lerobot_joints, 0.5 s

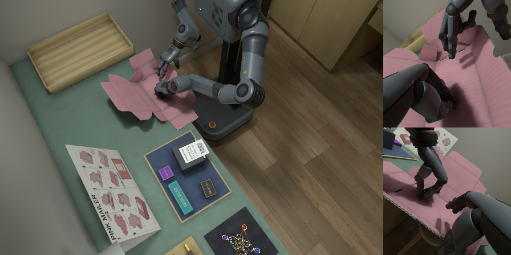R joints -2 48 -71 132 -38 -69 84, 340 -52 826, 23 11 -97, 97 8 24, 96, tips 17 -12 122, 29 105 124, 6 107 125, -13 40 66. L joints 57 62 -97 122 34 -25 32, 429 46 798, 1 -1 -100, -41 91 -2, 0, tips 15 -39 121, 24 -48 124, 6 -50 124, -13 -52 121. Torso joints 666. Base. Camera 778 800 2063, -25 -37 -90, -82 57 -1
{"right_j1.pos": -2.1, "right_j2.pos": 47.5, "right_j3.pos": -71.3, "right_j4.pos": 132.5, "right_j5.pos": -37.6, "right_j6.pos": -68.9, "right_j7.pos": 83.6, "right_grip.pos": 100, "right_thumb_x.pos": 17.0, "right_thumb_y.pos": -12.5, "right_thumb_z.pos": 121.8, "right_index_x.pos": 28.9, "right_index_y.pos": 104.8, "right_index_z.pos": 123.9, "right_middle_x.pos": 5.6, "right_middle_y.pos": 106.7, "right_middle_z.pos": 124.7, "right_ring_x.pos": -13.1, "right_ring_y.pos": 40.1, "right_ring_z.pos": 66.4, "left_j1.pos": 56.7, "left_j2.pos": 62.5, "left_j3.pos": -97.0, "left_j4.pos": 121.5, "left_j5.pos": 34.0, "left_j6.pos": -25.2, "left_j7.pos": 31.8, "left_grip.pos": 0, "left_thumb_x.pos": 14.6, "left_thumb_y.pos": -38.9, "left_thumb_z.pos": 120.5, "left_index_x.pos": 23.6, "left_index_y.pos": -48.4, "left_index_z.pos": 124.1, "left_middle_x.pos": 5.6, "left_middle_y.pos": -49.6, "left_middle_z.pos": 124.1, "left_ring_x.pos": -13.0, "left_ring_y.pos": -51.6, "left_ring_z.pos": 120.5, "t1.pos": 666.1, "forward.pos": 0.0, "left.pos": 0.0, "turn_left.pos": 0.0}

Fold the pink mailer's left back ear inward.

{"right_j1.pos": 2.9, "right_j2.pos": 35.3, "right_j3.pos": -67.3, "right_j4.pos": 125.8, "right_j5.pos": -21.6, "right_j6.pos": -81.5, "right_j7.pos": 73.8, "right_grip.pos": 100, "right_thumb_x.pos": 17.4, "right_thumb_y.pos": -12.3, "right_thumb_z.pos": 122.2, "right_index_x.pos": 29.0, "right_index_y.pos": 106.5, "right_index_z.pos": 123.7, "right_middle_x.pos": 5.6, "right_middle_y.pos": 106.8, "right_middle_z.pos": 124.7, "right_ring_x.pos": -13.1, "right_ring_y.pos": 39.6, "right_ring_z.pos": 66.6, "left_j1.pos": 55.6, "left_j2.pos": 61.8, "left_j3.pos": -97.3, "left_j4.pos": 120.3, "left_j5.pos": 33.6, "left_j6.pos": -25.1, "left_j7.pos": 32.0, "left_grip.pos": 0, "left_thumb_x.pos": 15.6, "left_thumb_y.pos": -40.5, "left_thumb_z.pos": 120.2, "left_index_x.pos": 23.6, "left_index_y.pos": -52.7, "left_index_z.pos": 125.2, "left_middle_x.pos": 5.6, "left_middle_y.pos": -49.8, "left_middle_z.pos": 124.6, "left_ring_x.pos": -12.7, "left_ring_y.pos": -51.7, "left_ring_z.pos": 120.3, "t1.pos": 665.4, "forward.pos": 0.0, "left.pos": 0.0, "turn_left.pos": 0.0}
